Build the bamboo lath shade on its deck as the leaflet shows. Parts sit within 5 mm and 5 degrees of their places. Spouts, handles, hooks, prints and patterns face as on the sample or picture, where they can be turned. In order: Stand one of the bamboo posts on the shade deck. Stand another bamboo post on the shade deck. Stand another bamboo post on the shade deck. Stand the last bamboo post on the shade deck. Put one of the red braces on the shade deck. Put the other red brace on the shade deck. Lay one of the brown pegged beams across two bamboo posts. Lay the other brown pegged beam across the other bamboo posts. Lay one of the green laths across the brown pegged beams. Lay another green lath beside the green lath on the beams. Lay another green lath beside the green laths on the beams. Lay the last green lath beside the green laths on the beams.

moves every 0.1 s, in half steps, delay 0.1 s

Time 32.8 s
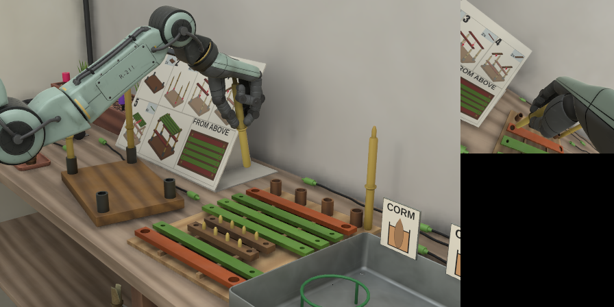C519 R500593582518598512581479554006t520544647i531570650m507568649r487552567e400582517

R399502469510488488500
R397502470507488490500
R400504473501488499500
R402504475496488507500
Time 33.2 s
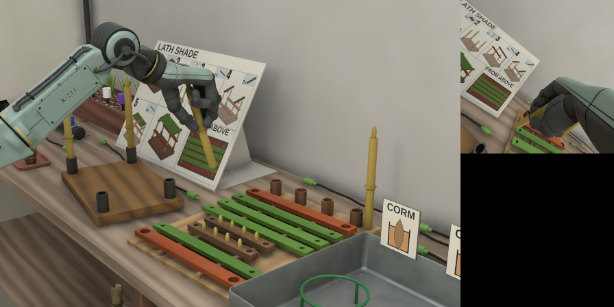C519 R480593576525595518575469559006t520544647i531570650m507568649r487552567e384588507

R404502478490488515500
R403500479484488521500
R403500479482490522500
R401500480481492521500
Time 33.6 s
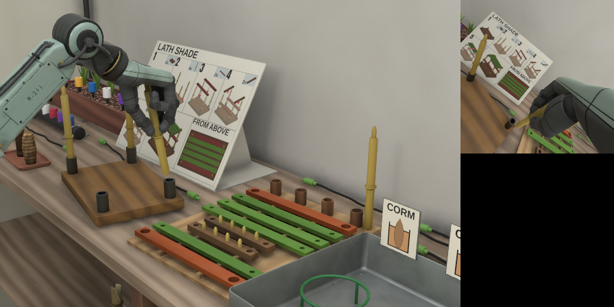C519 R456593570511599510572485568006t520544647i531570650m507568649r487552567e372590501

R404500481484494518500
R409502482488496514500
R425506485491496511500
R447508487494496508500
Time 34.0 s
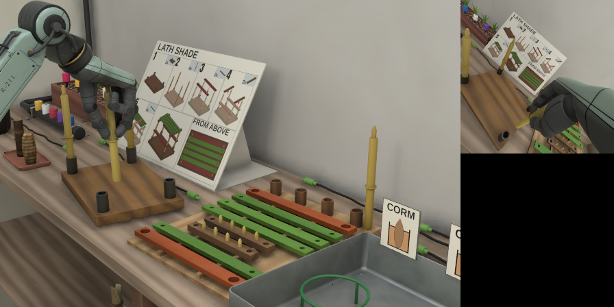C519 R436593566502600501570498571006t520544647i531570650m507568649r487552567e366590497

R472508494
R490504498
hold
hold
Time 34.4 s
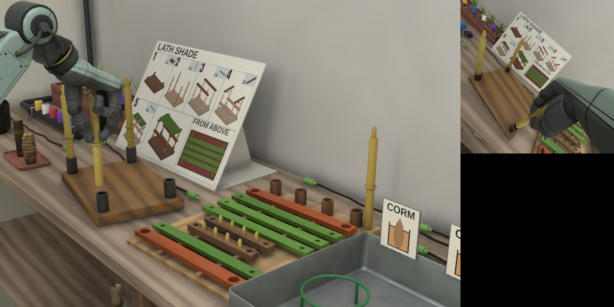C519 R432594565500600500570500572006t520544647i531570650m507568649r487552567e364590496

R501510504497500500500
R503520506496500498500
R501520504
R500516503
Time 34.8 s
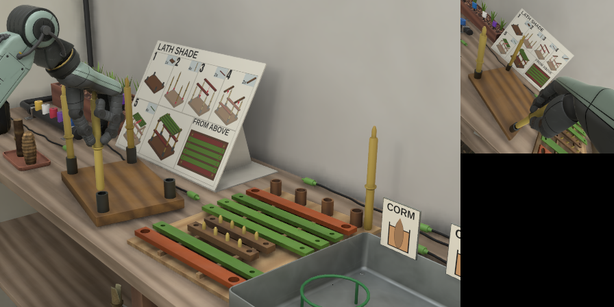C519 R433597566501600498570501572006t520544647i531570650m507568649r487552567e363590495

R500514500
R500512500
R500508500t500516494i498492497m500494497
hold
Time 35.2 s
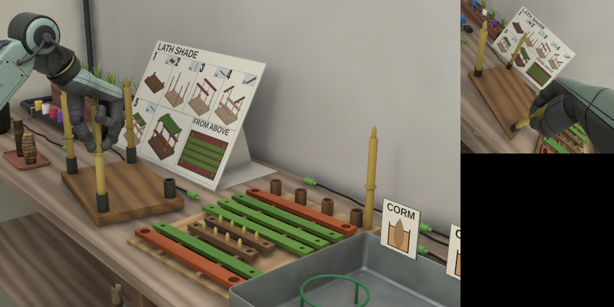C519 R433600566501600498570501572005t520544647i531570650m507568649r487552567e362590494

hold
R500516500
R500530500t501517494i498492497m500493498
R499538499m500493497
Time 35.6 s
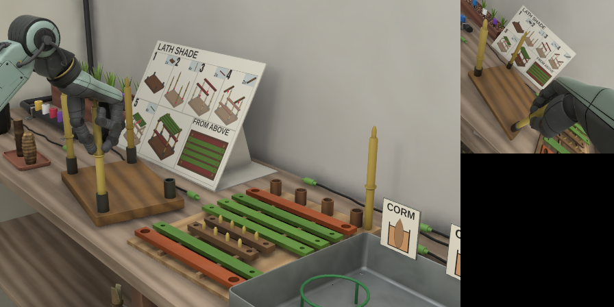C519 R433601566501600498570500572005t519544647i531570649m507568649r487552567e362590493

R500542500t501518493
R500544500
R500544500
R499544499
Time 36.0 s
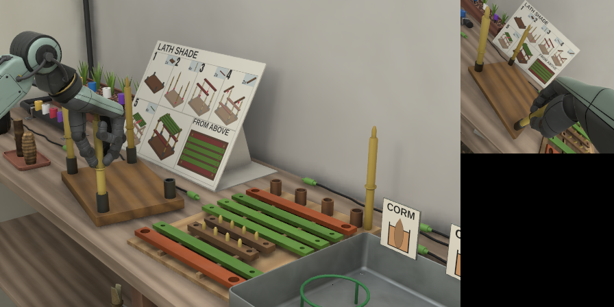C519 R433609566501600499570500572005t519544647i530569649m507568648r487552567e358590490

R496546498t503519494i499491497m500491497
R497546500t503521492i498490496m500490496
R500540500t503522492
R500522500496500504500i498491497
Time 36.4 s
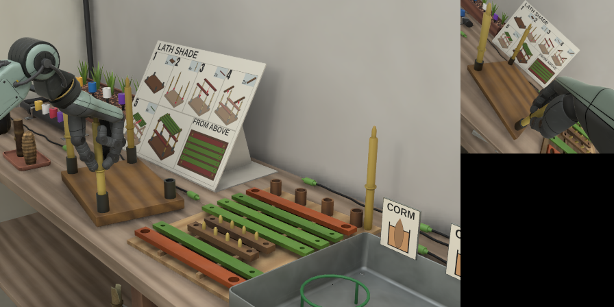C519 R433610566502600500570499571005t519544647i530569649m507567648r487552567e357589489

R497504500t503521492m500491496
R499502501
hold
Rt502518493i498491497m500491496
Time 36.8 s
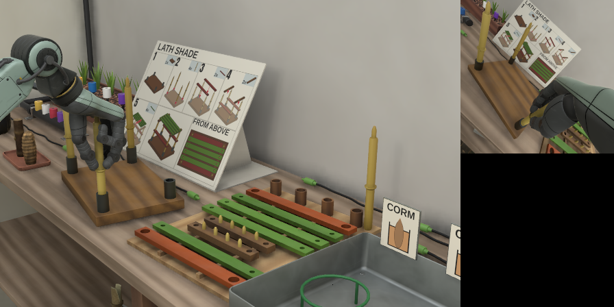C519 R433609566501600498570501571005t520544647i531570649m507568649r487552567e358590490

Rt502517494m500492496
R499504499i498491497
Rt502516495i498492497
Rm500493497
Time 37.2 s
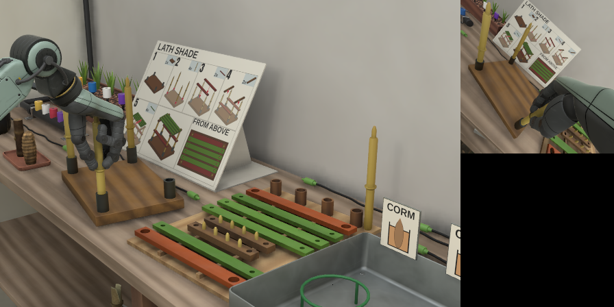C519 R433609566501600498570500571005t520544647i531570649m507568649r487552567e358590490

Rt501512496i499493498m500494498
R499500499t500505498i499497499m500498499
R500498500t500499500i499500500m500500499
Ri499500500m500500499
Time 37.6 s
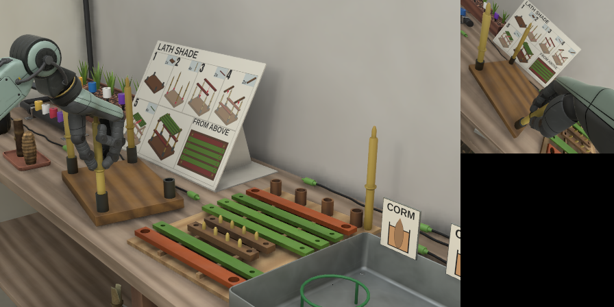C519 R433609566501600498570501571007t520544648i531571650m507569649r487552567e358590490

Rt500499500i500501500m500501500
Rm500501500
Rt500498499i500502499m500503500
Rt500493500i500506499m500509500r500499503
Rt500489501i500511500m500514501r500497507
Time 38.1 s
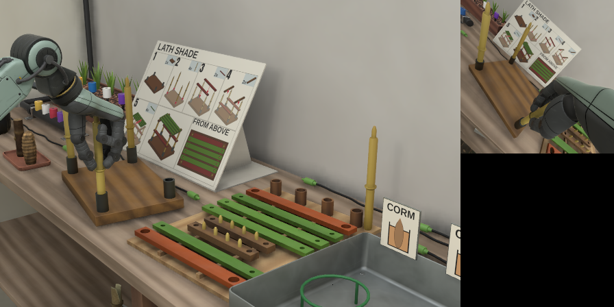C519 R433609566501600498570501571014t520540647i531575649m507573649r487551568e358590490

Rt500487501i500513500m501514501r500497508
Rt500487501i500511501m501511501r500498507
Rr500500505
Rr500500504
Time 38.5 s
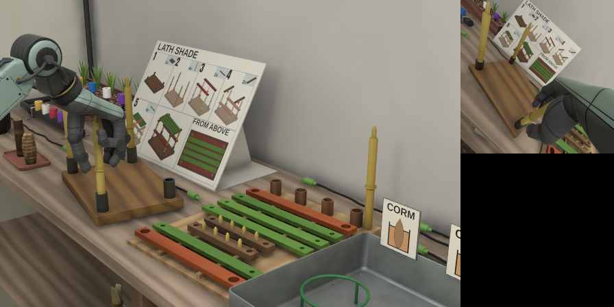C519 R433609566501600498570501571044t520525649i531589650m508588650r487548577e358590490

hold
R500490500
R500466500t500497500i500503500m500503500
R500440500
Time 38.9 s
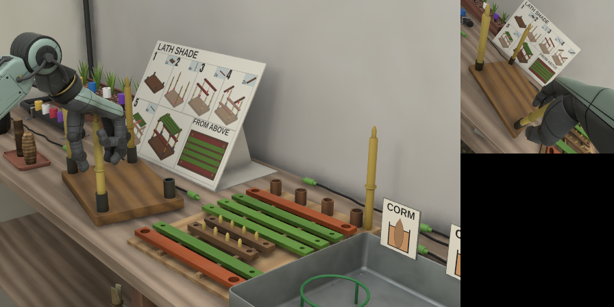C519 R433606566501600498570501571048t520523649i531590650m508590650r487548580e359590491

R500418500
R501412499
R506426497500500500500t500499500
R514448492500502500500
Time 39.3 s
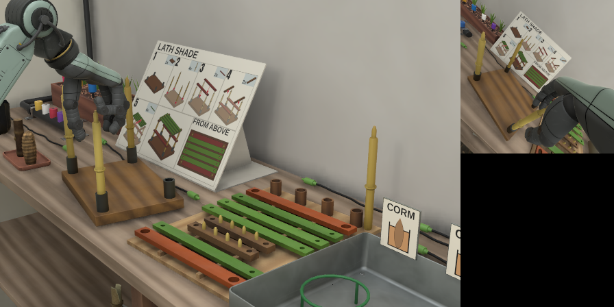C519 R433588566501600499570500571052t519521649i531592650m508592650r487548580e369590500

R537466478501502499500
R562478466504504496500
R580484457509506492500
R592486454510508488500
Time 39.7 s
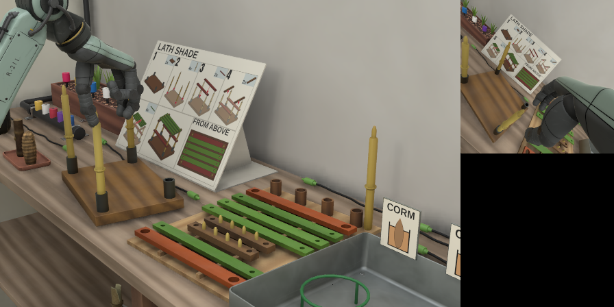C519 R446583559505600502572495569053t519520649i531592650m508592650r487548580e375590503

R596488456513510485500
R596490459516510482500
R594492463516512479500
R597494469516516476500
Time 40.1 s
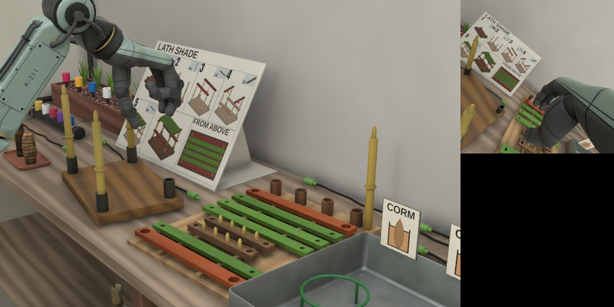C519 R467580551517598513575479562053t519520649i531592650m508592650r487548580e378589501

R600496474515518478500
R601496481513518482500
R605494491509520486500
R606494498503520494500
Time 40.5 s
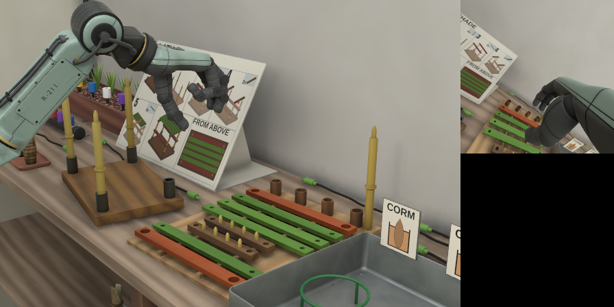C519 R490579546531593519579464549053t519520649i531592650m508592650r487548580e385588501

R607494508499520501500
R609494516494520508500
R604494520493518515500
R600494521491516520500
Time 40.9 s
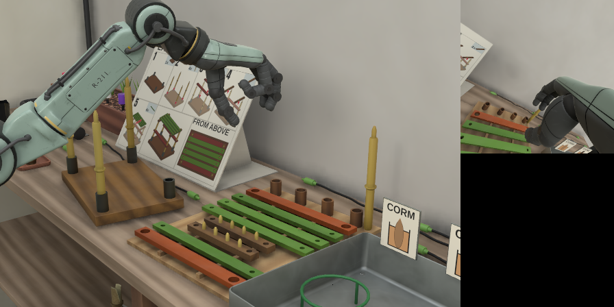C519 R514578548526596512588471538053t519520649i531592650m508592650r487548580e406581507

R597494515491514520500
R593492511491512520500
R590494505492510518500
R586496498494508514500
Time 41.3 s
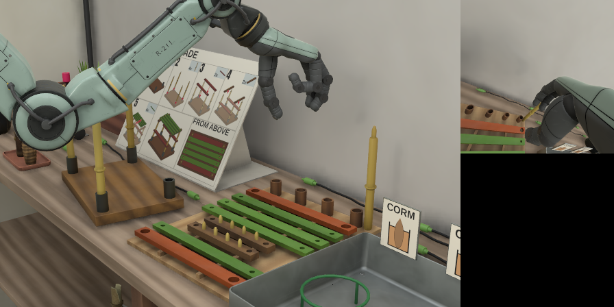C519 R532577550513599504594486532053t519520649i531592650m508592650r487548580e424570513

R584498492495508513500
R578500489498506510500
R575502486498506507500
R570506486497504506500
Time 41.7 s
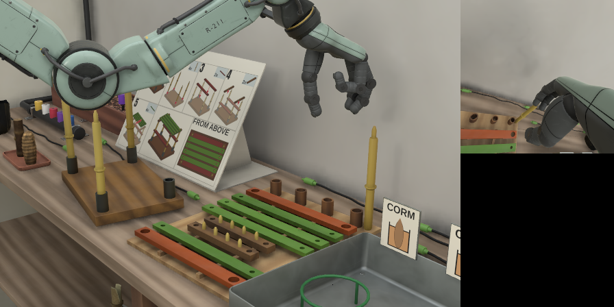C519 R552577546502600501596498527053t519520649i531592650m508592650r487548580e444550515

R557508490497504503500
R538508494
hold
hold
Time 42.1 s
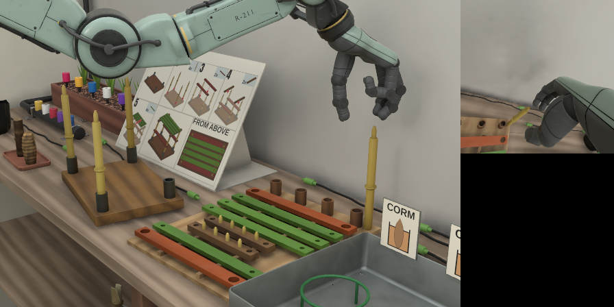C519 R560578544500600500597500525053t519520649i531592650m508592650r487548580e451541514

R498500504
R500500503500500500500
hold
hold
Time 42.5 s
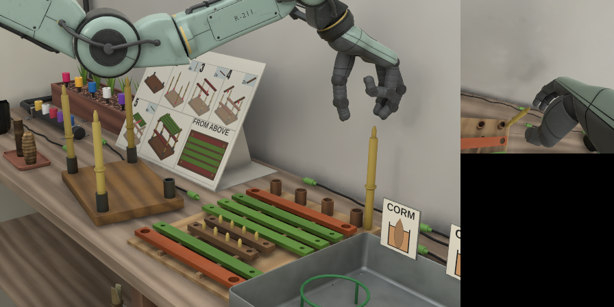C519 R560578544500600500597500525053t519520649i531592650m508592650r487548580e450541515

B503500500
B512500500
B520500500
B521500500
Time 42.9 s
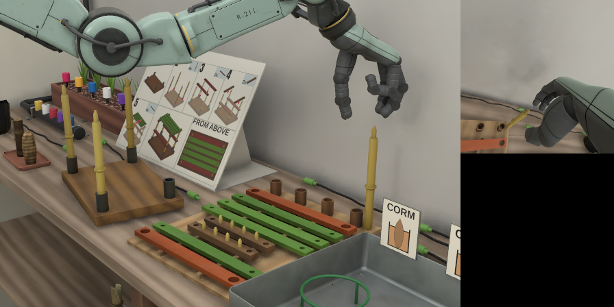C519 R562577546500600500597500525053t519520649i531592650m508592650r487548580e452541516

B512500500
hold
hold
hold
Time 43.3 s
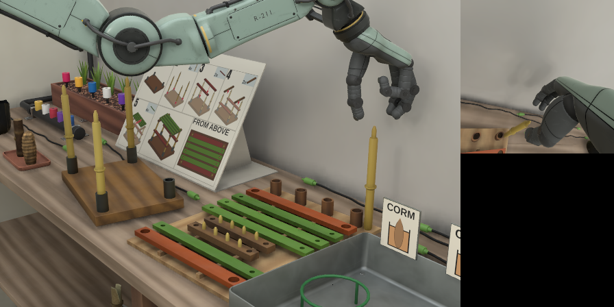C519 R567579549499600500597501525053t519520649i531592650m508592650r487548580e457541519

hold
hold
hold
hold
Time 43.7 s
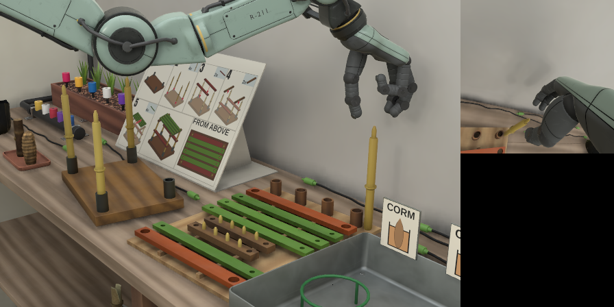C519 R567579549500600500597500525053t519520649i531592650m508592650r487548580e457541519

hold
hold
R501528501500502500500t500502500i500498500m500498500
R503560503t500505500i500494500m500495500
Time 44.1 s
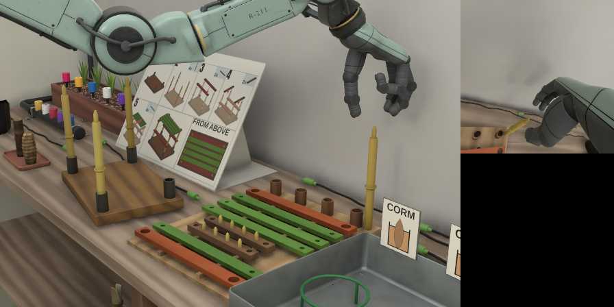C519 R566580549500600500597500524052t519521649i531592650m508592650r487548580e456542519

R501582501500502500500t500508500i500491500m500492500
R499588499t500510500i500490500m500490500
R496594498t500511500i500489500m500489500
R500592500t500510500i500489500m500489500
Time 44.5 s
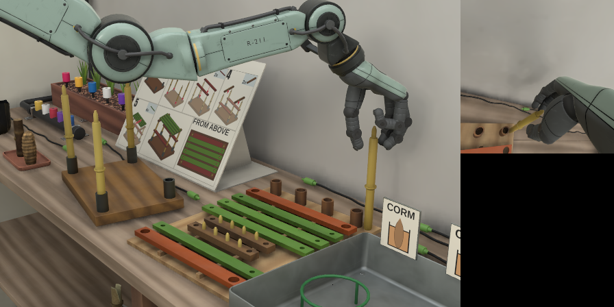C519 R566599549500600500597500524030t520531649i531580650m508580650r487548580e454545519

R500580500t500510500i500489500m500489500
R500558500t500509500i500494500m500494500
R500530500t500504500i500496500m500495500
Rm500499500
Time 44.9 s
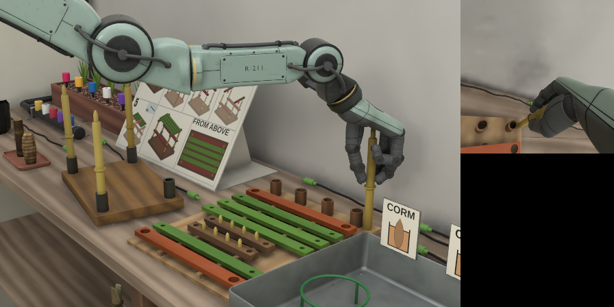C519 R567612549500600500597500524010t520541649i531570651m508570650r487548580e455544519

Rt501507497i499494498m499495498r500500499
Rt501515495i498491497m499493496r500500496
Ri498492497
Rt501508497i499496498m500496498r500500496
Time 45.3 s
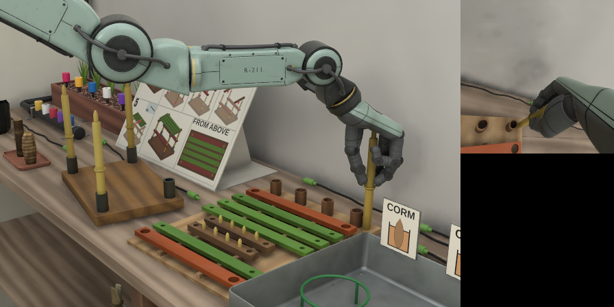C519 R567612549500600500597500524007t519542648i531568650m508568649r487548576e455544519

Rt501507498m500497499r500500497
Rr500500497
R500494500t501510497i499495498m500496498r500501497
R500472500r500501497
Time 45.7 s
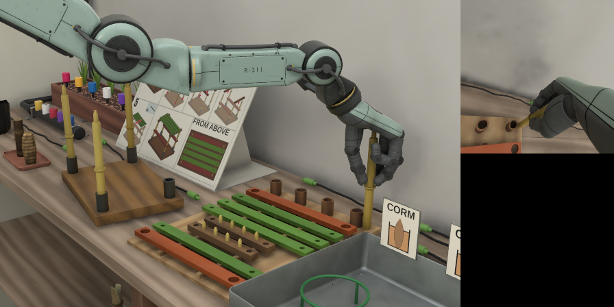C519 R566612549500600500597500524007t520542648i531568649m508569649r487549572e455545519

R500450500i499494499m500495498r500501497
R497444500r500501497
R490452504t501511497
R471466511500498497500r500501498
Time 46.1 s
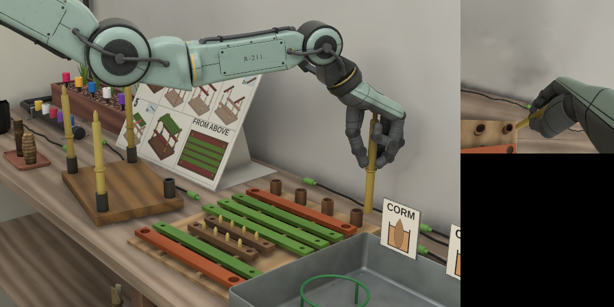C519 R566601549500600500597500523007t520542648i531568650m508569649r487550569e453547519

R453480517500496494500i498494498r500502499
R437490524500496494500
R429490526502494493500
R423492526504492490500t501510497i499495498
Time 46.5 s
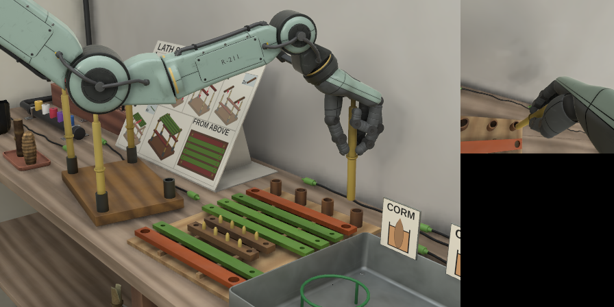C519 R553597554506600501596494527007t520542648i530568650m508569649r487552568e441561519

R417496529505490487500t501509497m500496498
R412498529506490486500
R404498533507486485500
R399498533508482482500t501510497
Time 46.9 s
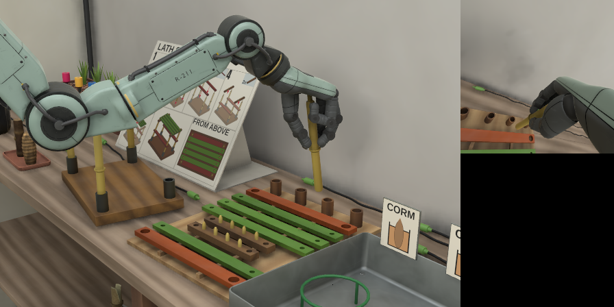C519 R537596559516599505593483532007t520542648i531568650m508568649r487552568e427572518

R396500536506480486500t501511497i499494498m500495498
R397502534504480490500t501512497
R399502533501480499500
R399500533498478507500t501511497m499495498
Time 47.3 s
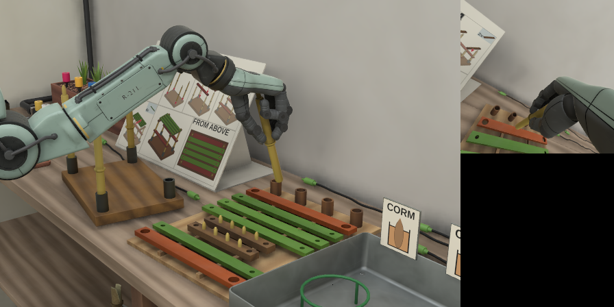C519 R515596567525596512585472545007t520542648i531568650m509569650r487552568e406583514

R400496534494480514500t500510497i499495498
R402496533488482520500t500509497m499496498
R403492534487484521500t501508497i499496498
R403492534487486521500
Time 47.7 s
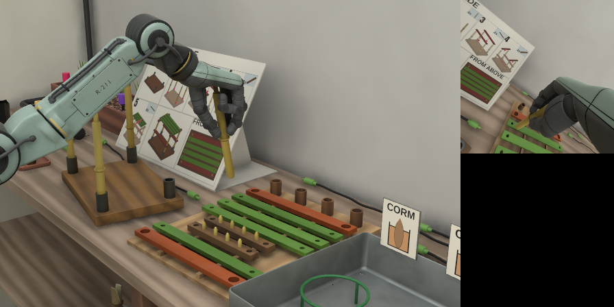C519 R490594575512599507580486559007t519542648i531568650m508569649r487552568e396586514

R403494534488490520500t501509497i499495498
R407496533490492515500t501513496i498493498m500494498
R423500526494494511500t501516495i498492497m500493497
R446504518497496508500
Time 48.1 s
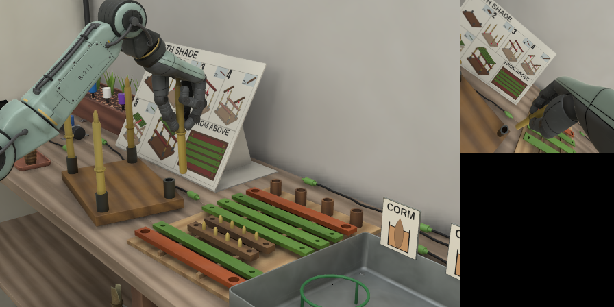C519 R470593581502600501577498564006t519542648i531568650m508568649r487552568e392587516

R471506511t501515495
R490504504t501513496i499493498m500494497
Rt501509498i499495499m500496499r500500499
hold
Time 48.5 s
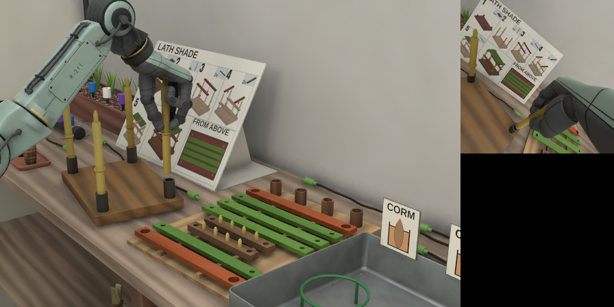C519 R466594582500600500576500565007t519542648i531568650m508568649r487552568e391587516

Rt501508498
R501508501499500499500t501507498i499496498m500496498
R501518504497500497500t500506498m500497498
R500520503t500505499i499497499m500498499r500500501
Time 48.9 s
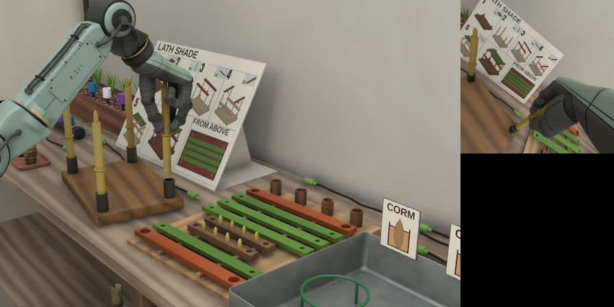C519 R466596583501600499576500565007t519542648i531568650m508568650r487552567e390587516

R500516500
R500514500t500507498m500497499
R500514500
R500510500t500506498
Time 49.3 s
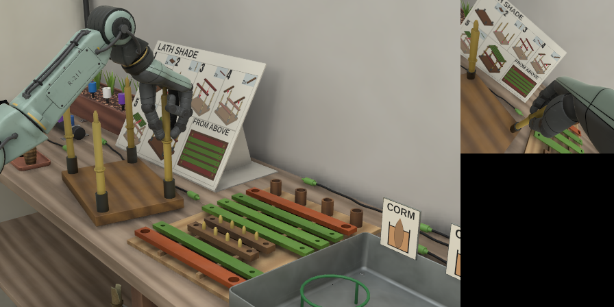C519 R466599583501600499576500565007t519542648i530568650m508569650r487552568e389588515

hold
hold
R500516500t501507498i500496498
R500532500t501509497i499495498m500496498
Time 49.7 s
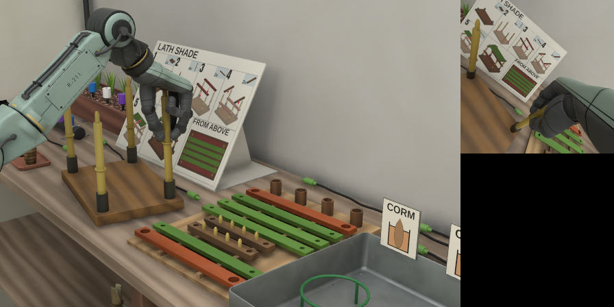C519 R466600583501600499576500565007t519542648i531568650m508569650r487552568e388588514

R500540500t501510497
R500544500t501512497i499494499m500495498
R499546499t501514496i499493498m500494498
R499546499
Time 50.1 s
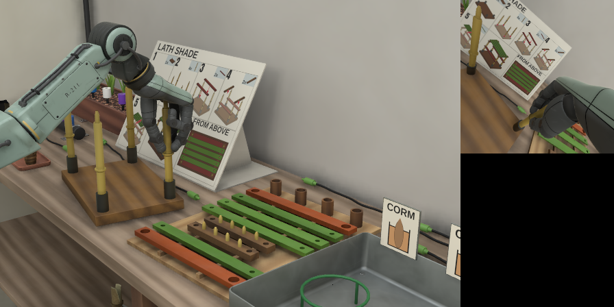C519 R466607583501600499576500565007t519542648i531567650m508568649r487552568e386588513

R499546499t501512496
R499552499t502512496i499495498m499495498
R499552499t502511497i499496499
R497546497t501513496
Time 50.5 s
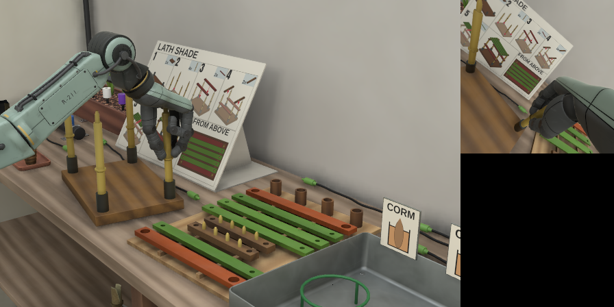C519 R466610583503600501576497565006t519541648i531565649m508566648r487552568e384589512

R497524497t502515495i498495498
R497504497
R499500499t501514496
Rm500495498
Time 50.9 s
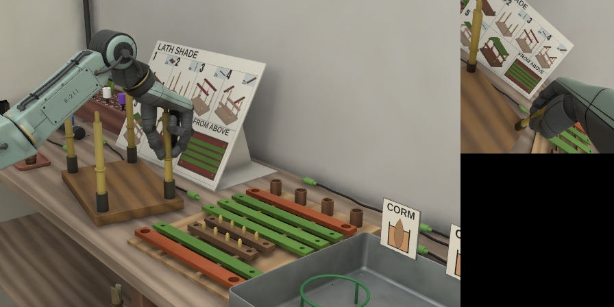C519 R466609583501600499576500565006t520542648i530567650m507567648r487552568e385589512

hold
hold
hold
Rt501512496
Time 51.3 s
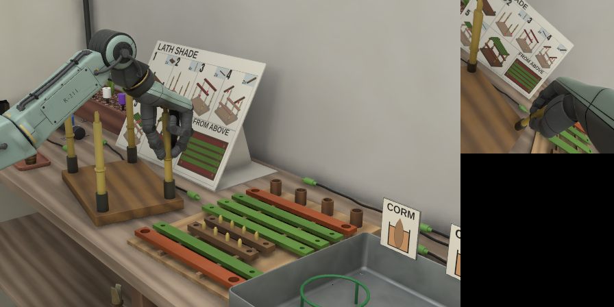C519 R466609583501600499576499565006t520542648i530567650m507568648r487552568e385589512

hold
Rt501511497i499494498
R500500500t500506498i499497499m500497499
R500498500t500501500i500499500m500499500
Rt500499500i500501500m500501500
hold
Rt500499500i500501500m500501500
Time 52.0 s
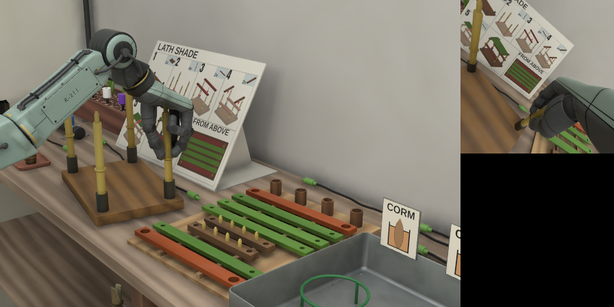C519 R466609583501600499576500565010t520540649i531569650m507569649r487552568e385589512

Ri500501500m500501500
Rt500496500i499504500m500505500
Rt500492500i500512499m500510500r500498505
Rt500489500i500515499m501514500r500499506
Rt500489500i500513500m501513501r500499506
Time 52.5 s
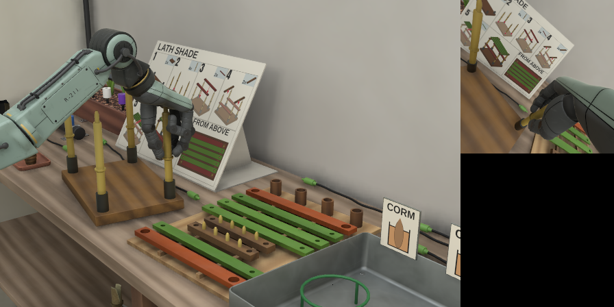C519 R466609583501600499576500565023t519535649i531577650m507577649r487551571e385589512

Rt500490500i500509501m500510501r500499506
Rt500494500m500505501r500498505
Ri500502500r500498504
R500494500t500505500i500497500m500498500
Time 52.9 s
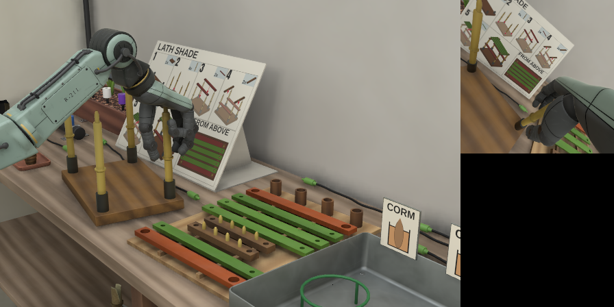C519 R466609583501600499576500565046t519524649i531589650m508588650r487549578e385589512

R500470500i500494500m500495500
R500444500t501508499i500496499m500496499
R500422500t500501500i500499500m500499500
R500412500t500501500i500498500m500499500
